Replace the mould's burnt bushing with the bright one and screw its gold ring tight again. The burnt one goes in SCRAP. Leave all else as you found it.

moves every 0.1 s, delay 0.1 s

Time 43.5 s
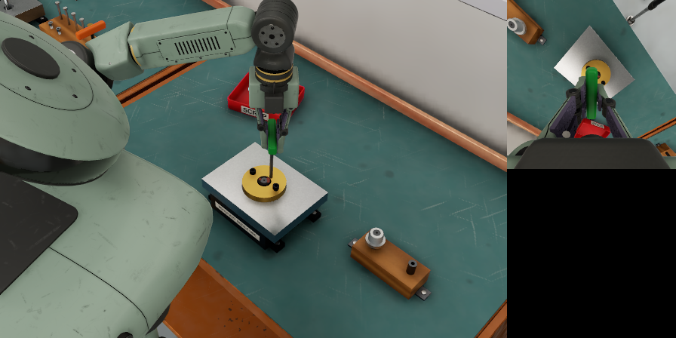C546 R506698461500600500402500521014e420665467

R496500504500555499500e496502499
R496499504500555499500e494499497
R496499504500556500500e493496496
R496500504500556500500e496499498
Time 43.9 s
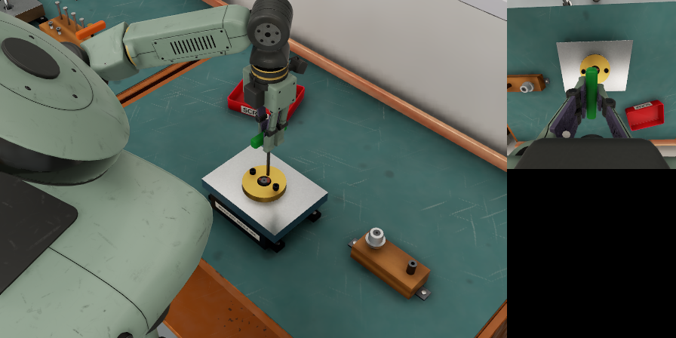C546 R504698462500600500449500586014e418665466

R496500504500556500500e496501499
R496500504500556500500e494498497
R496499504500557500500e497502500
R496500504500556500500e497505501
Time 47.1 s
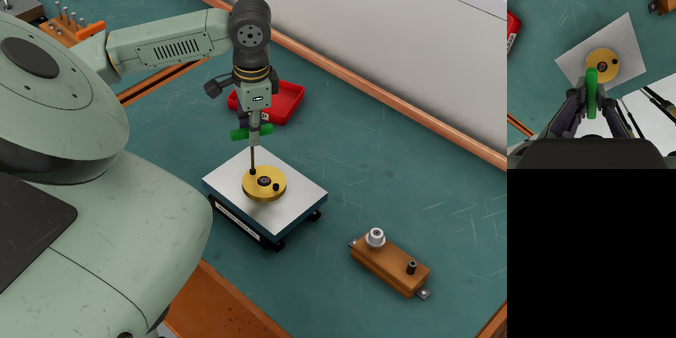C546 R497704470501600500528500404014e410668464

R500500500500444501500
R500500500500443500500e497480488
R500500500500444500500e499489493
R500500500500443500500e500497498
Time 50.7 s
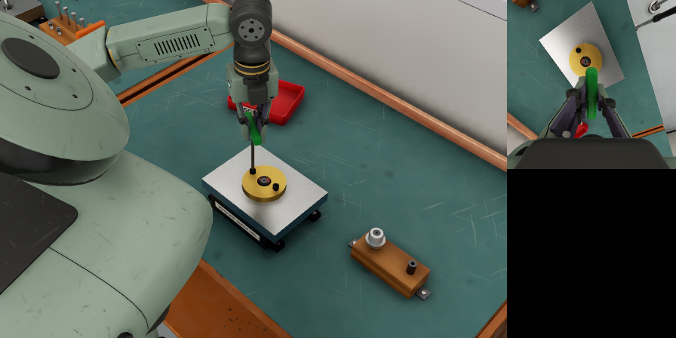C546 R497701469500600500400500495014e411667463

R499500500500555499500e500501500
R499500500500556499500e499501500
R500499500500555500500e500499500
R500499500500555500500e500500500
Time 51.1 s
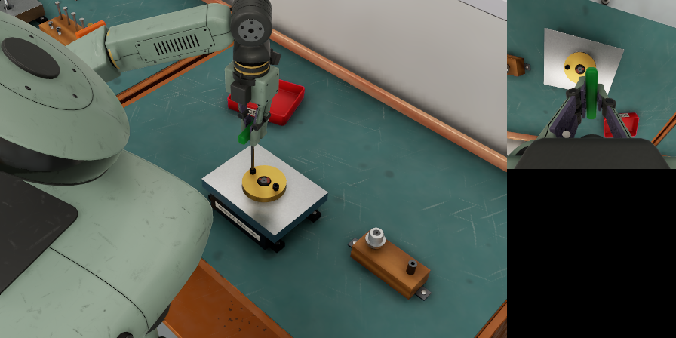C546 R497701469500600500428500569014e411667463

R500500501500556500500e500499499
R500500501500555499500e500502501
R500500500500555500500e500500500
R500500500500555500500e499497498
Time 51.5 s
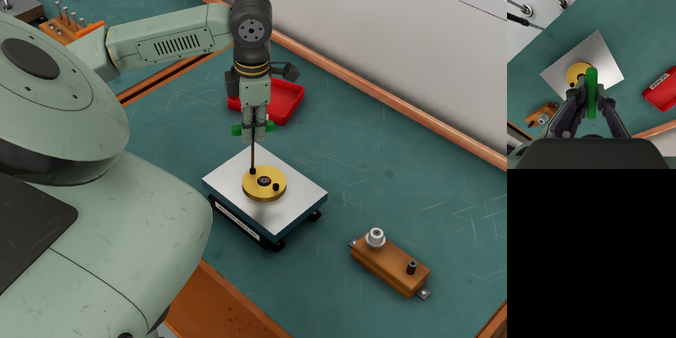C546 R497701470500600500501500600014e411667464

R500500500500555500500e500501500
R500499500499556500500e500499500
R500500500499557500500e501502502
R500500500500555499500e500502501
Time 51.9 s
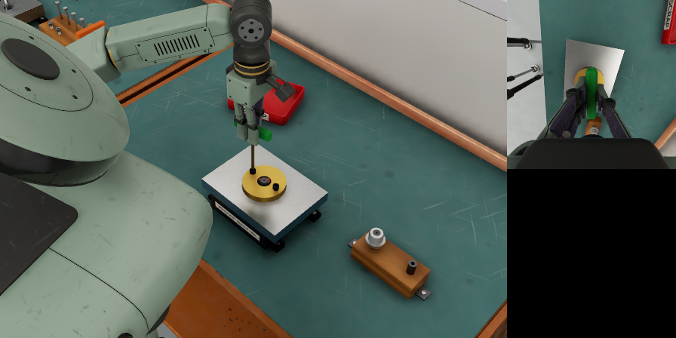C546 R497701470500600500574500568014e411667464

R501500500500556499500e499497498
R500499500500557500500e500498499
R500499500500555500500e501501501
R500500500500556499500e501502501
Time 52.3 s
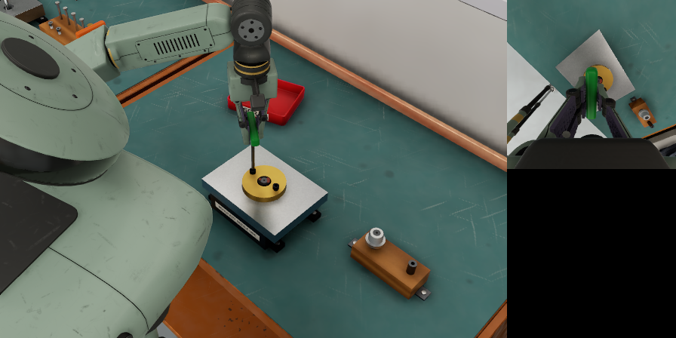C546 R497701470500600500600500492014e411667464

R500500500500555499500e500500500
R500500500500553500500e499497498
R500502500500533500500
R500504500500512500500e499501500
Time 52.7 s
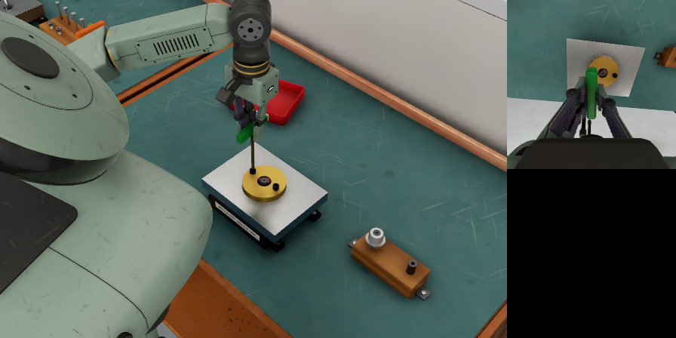C546 R497702470500600500567500426014e411667463

R500504500e499500500
R500504500
hold
R500501500
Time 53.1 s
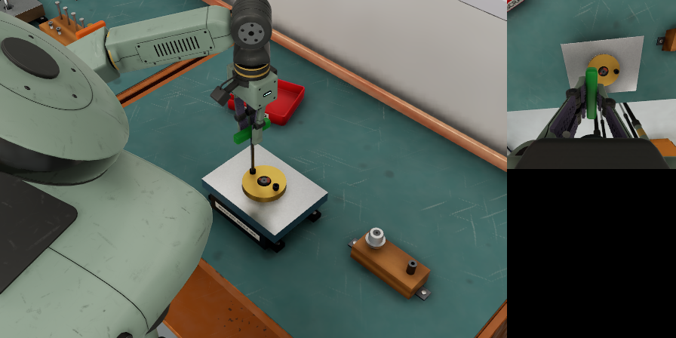C546 R497703470500600500563500423014e411667463

hold
hold
R500500500500477500500
R500500500500455500500
R500500500500445500500
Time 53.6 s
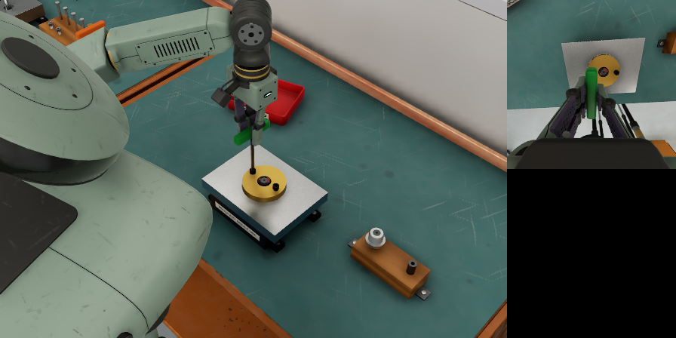C546 R497703470500600500579500438014e410663461

R500500500500445500500e497486491
R500500500500445500500e500495497
R500500500500444500500e500499499
R500500500500444500500e500500500
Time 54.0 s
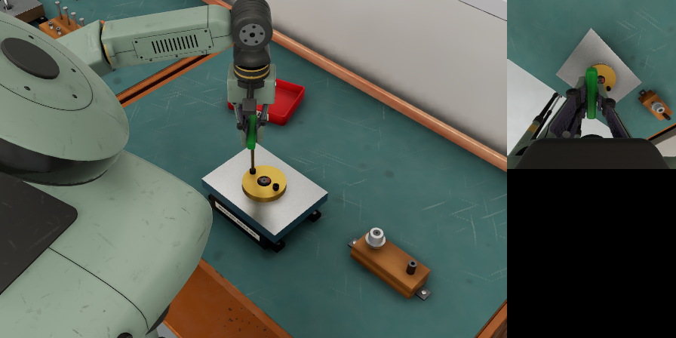C546 R497703470500600500600500504014e409659459

R500500500500444500500e500501500
R500500500500443500500e500500500
R500500500500445500500e500500500
R500500500500444500500e500500500
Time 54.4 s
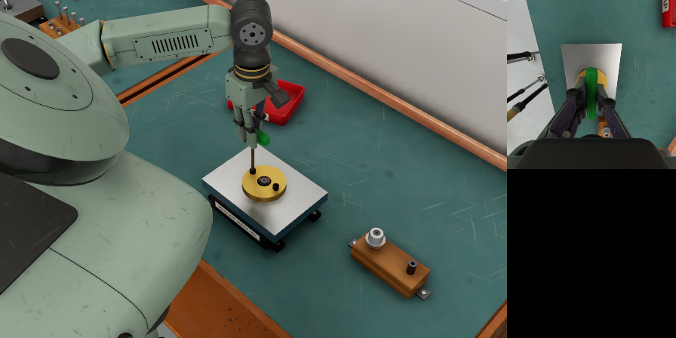C546 R497703470500600500556500583014e409659459

R500500500500445500500e500500500
R500500500500445500500e500500500
R500500500500444500500e501500500
R500500500500445500500e501499499
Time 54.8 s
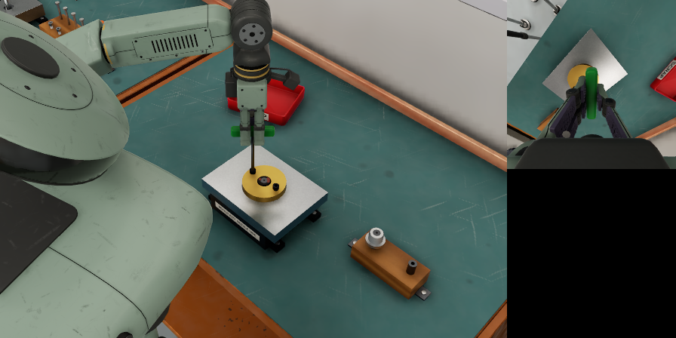C546 R497703470500600500479500598014e409659459

R500500500500443501500e501500500
R500500500500444501500e501500501
R500500500500443500500e501499500
R500500499500444500500e500500500
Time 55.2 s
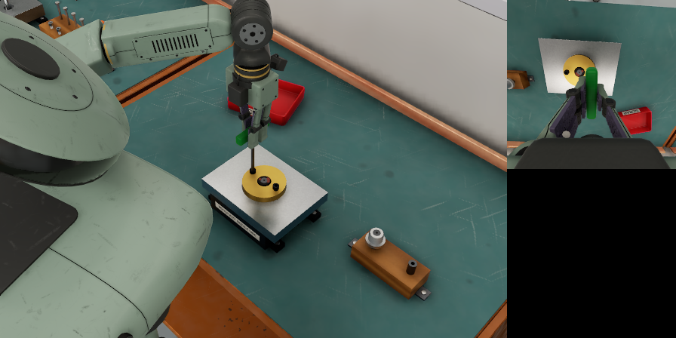C546 R497703470500600500420500560014e409659459

R501500500500444501500e501500500
R501500500500444501500e501499500
R500500500500445500500e500500500
R500500500500444500500e500504502
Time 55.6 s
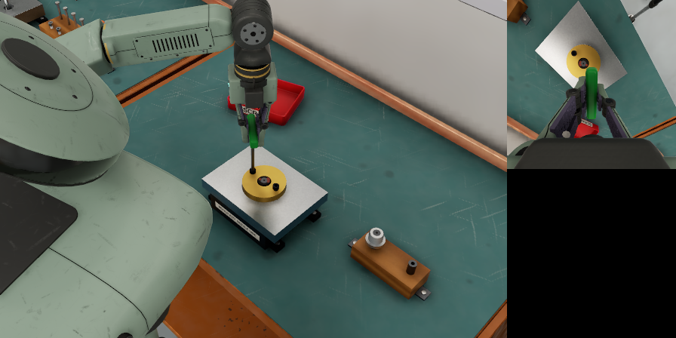C546 R497703470500600500404500471014e409659458

R500499500500445500500e500497498
R501499500500444500500e500495497
R500499500500448500500e499492495
R501495500500467500500
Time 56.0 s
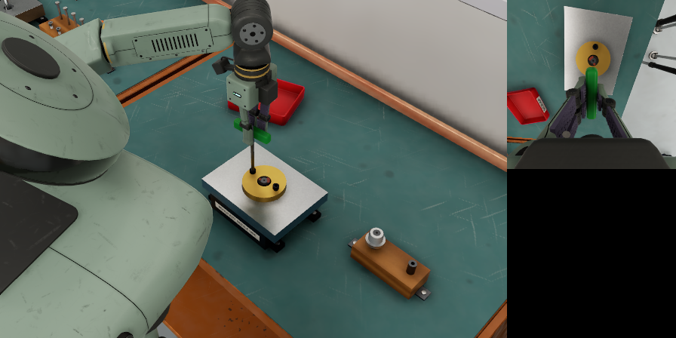C546 R497703470500600500455500411014e409657457

R500492500500492500500
R500493499500521500500
R500498500500543500500
R500501500500554500500
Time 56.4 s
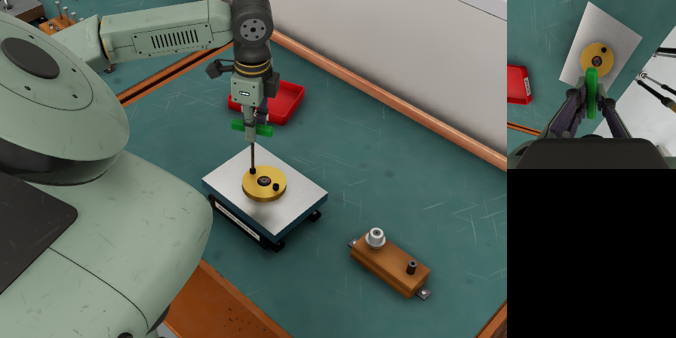C546 R497701469500600500452500412014e410660459

R500501500500555500500e504522513
R500500499500555500500e504519511
R500499500500555500500e503509506
R500500500500556500500e501501501
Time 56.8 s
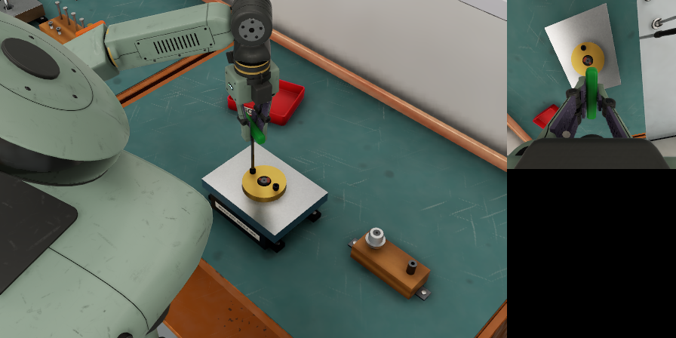C546 R497701469500600500404500473014e411667464

R500500500500556500500e500498499
R499500500500556500500e499499499
R499500500499555499500e499499499
R500500500499556499500e499501500
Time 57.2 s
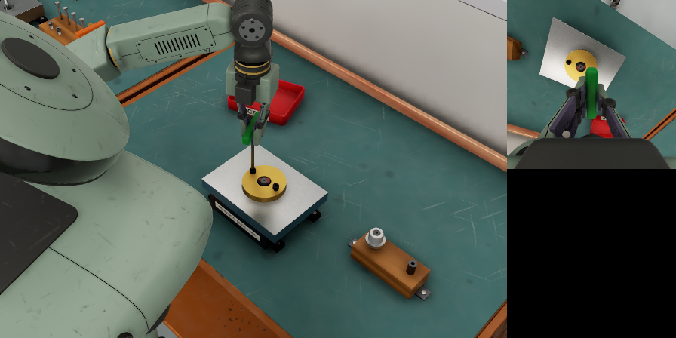C546 R497701470499600500415499552014e411667463

R500500501500556500500e500500500
R500500500500555500500e500498499
R500499500500556500500e501502501
R500499500500555499500e500501500
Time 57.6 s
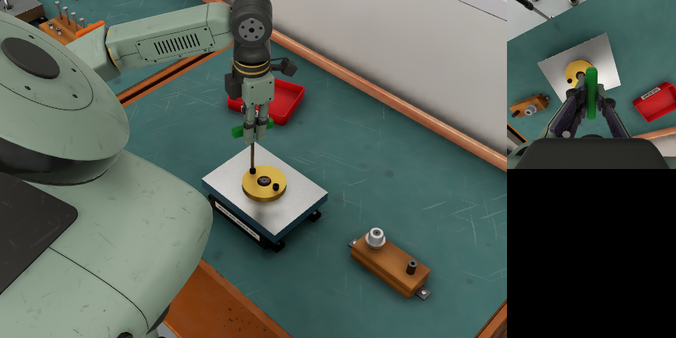C546 R497701470499600500479500598014e411667463

R500500501500557499500e499497498
R500500500500555500500e500499500
R500500500500555500500e499500500
R501500500500556500500e501503502
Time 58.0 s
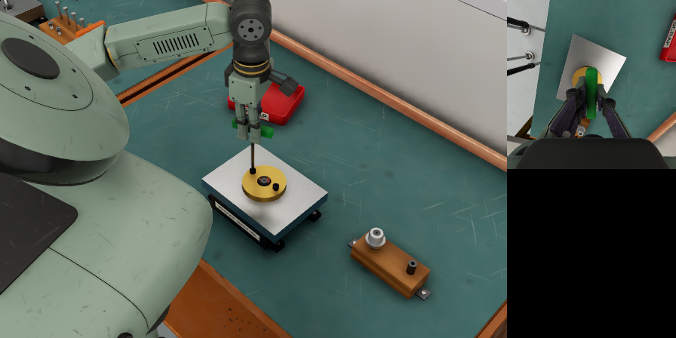C546 R497701470500600500558500581014e411667463

R500499500500555500500e501502501
R500499500500556500500e499497498
R500500500499555500500e499500500
R500500500499555499500e500502501
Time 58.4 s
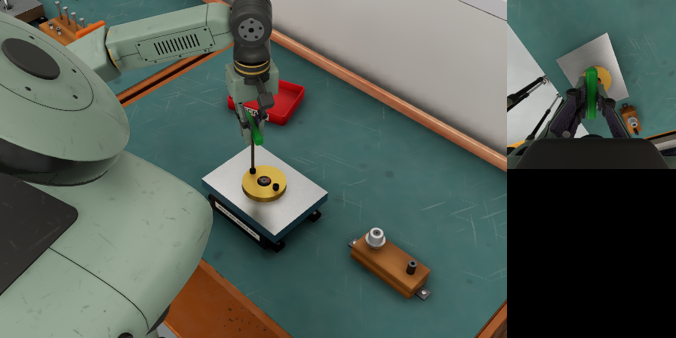C546 R497701470500600501599500514014e411667463

R501500500500556499500e500500500
R500500500500555500500e500499500
R500500500500552500500e500497499
R500502500500533500500
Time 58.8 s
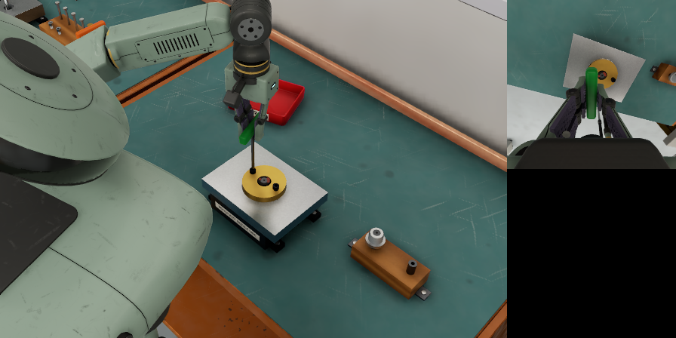C546 R497701470500600500578500437014e411667463

R500503500
R500504500
R500505500500500500500
hold
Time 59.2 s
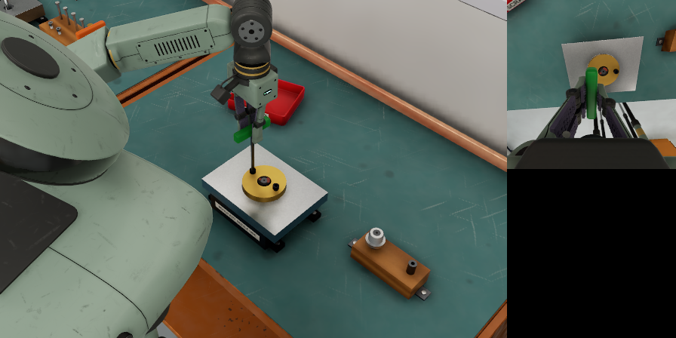C546 R497703470500600500564500423014e411668464

hold
hold
R500500500500477500500e496486492
R500500500500455500500
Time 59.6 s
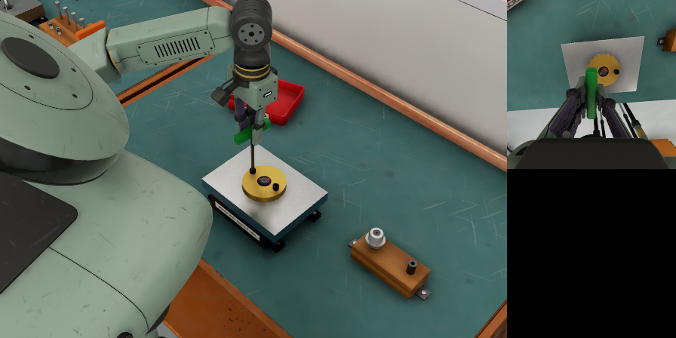C546 R497703470500600500566500425014e410666463

R500500500500446500500
R500499500500445500500e497487491
R500499500500445500500e499498498
R500499500500444500500e500500500
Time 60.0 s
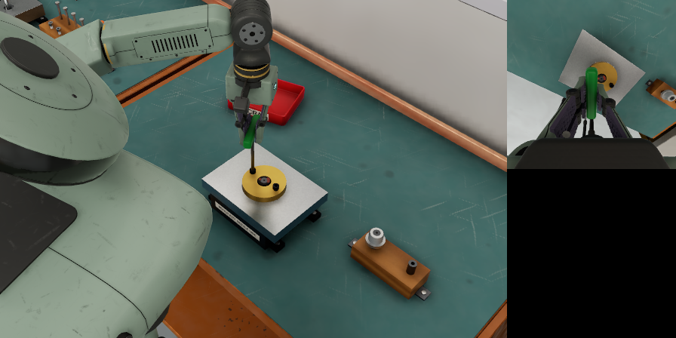C546 R497703470500600500600500495014e409659459

R500499500500444500500e500500500
R500499500500444500500e500500500
R500500500500444500500e500500500
R500500500500444500500e500500500
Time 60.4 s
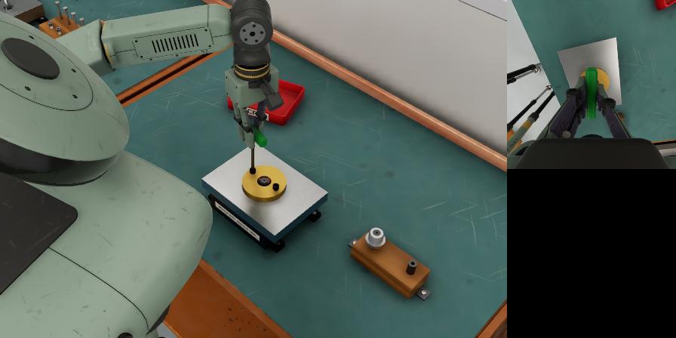C546 R497703470500600500579500562014e409659459

R500500500501444500500e500500500
R500500500500445500500e500499499
R500500500500444500500e500500500
R500500500500444500500e500500500
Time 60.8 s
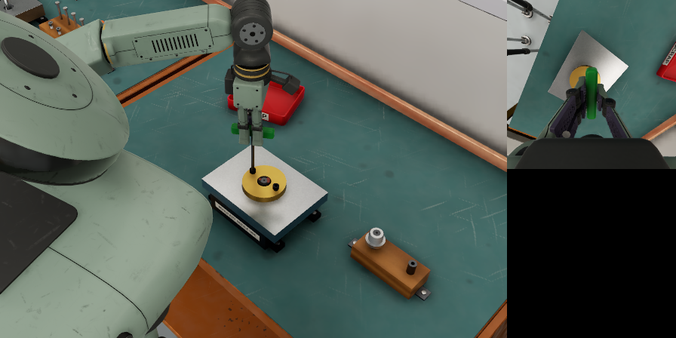C546 R497703470500600500498500600014e409659459

R500500500500445500500e500499499
R500500500500445500500e501500500
R500500499500444501500e501500500
R501499499500444501500e501499500
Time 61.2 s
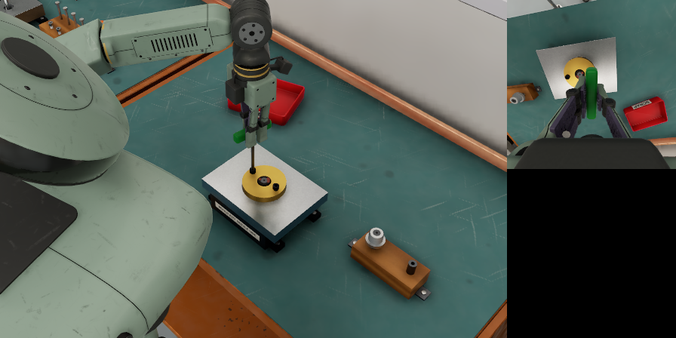C546 R497703470500600500427500568014e409659458

R500499500500443501500e501500500
R500499500500444500500e501504503
R500500500500445500500e500500500
R500500500500445500500e500498499
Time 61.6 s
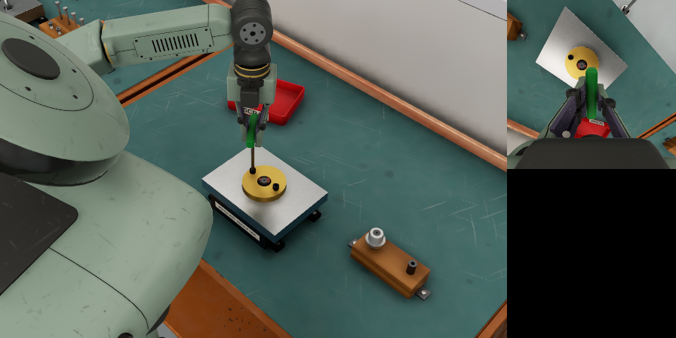C546 R497703470500600500400500491014e409659459

R500500500500445500500e501502501
R501500500500444501500e500495497
R501500500500445500500e501495497
R500499500500447500500e499492495
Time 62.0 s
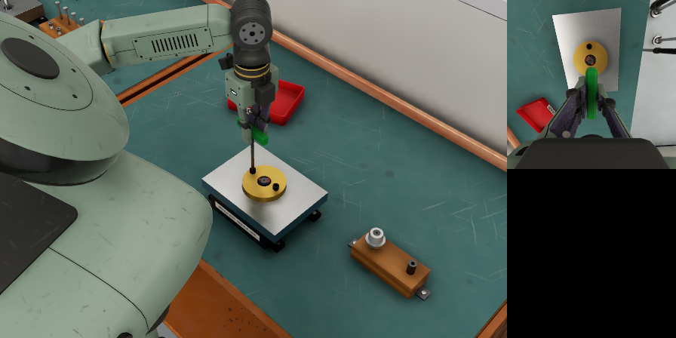C546 R497703470500600500438500422014e409658458

R500495500500467500500
R500492500500491500500
R500494499500521500500
R500498500500544500500
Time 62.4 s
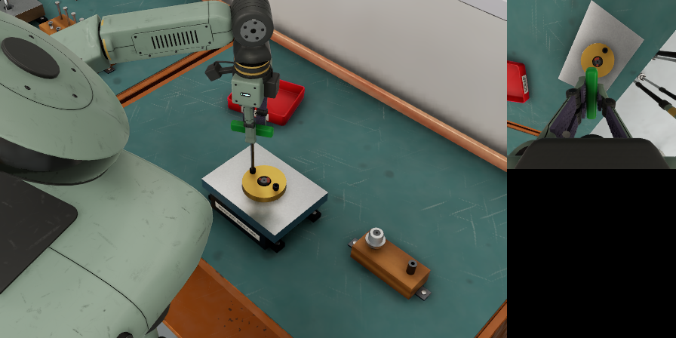C546 R497701470500600500468500405014e409657457

R500500500500554500500
R500500500500555500500e505521513
R500500499500556500500
R500500500500555500500e503510506
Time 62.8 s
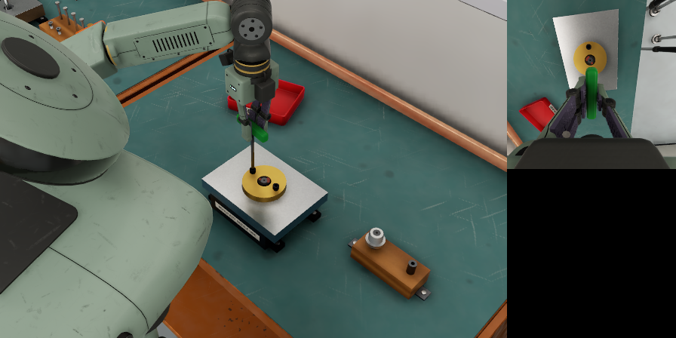C546 R497701470500600500411500455014e411666463

R500500500499556500500e500501501
R500499500500556500500e499498499
R500500500500555499500e499499499
R500500500500556499500e499499499
